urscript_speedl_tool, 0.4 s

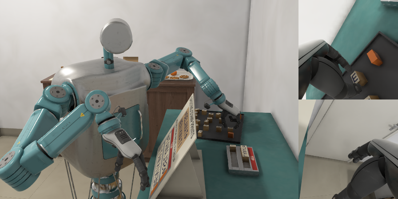R -65 474 732, 0 100 0, 71 0 -71, 96, tips 15 -12 123, 21 106 124, 4 106 125. L 379 606 1349, 6 98 20, -95 -1 31, 18, tips 15 -24 124, 15 -70 125, 6 -44 74. Base. Camera 650, -1 32 95, 100 3 0

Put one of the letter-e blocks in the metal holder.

speedl(in_tool([0.000, 0.000, 0.000, 0.00, 0.00, 0.00]), a=5) # right
rq_move(0) # right
set_thumb([0.000, 0.000, 0.000]) # right
set_index([0.000, 0.000, 0.000]) # right
set_middle([0.000, 0.000, 0.000]) # right
speedl(in_tool([0.005, -0.001, 0.020, 0.00, 0.00, 0.02]), a=5) # left
rq_move(226) # left
set_thumb([0.000, -0.012, 0.000]) # left
set_index([0.001, 0.009, -0.001]) # left
set_middle([0.000, 0.000, 0.000]) # left
set_base([0.000, 0.000, 0.000])
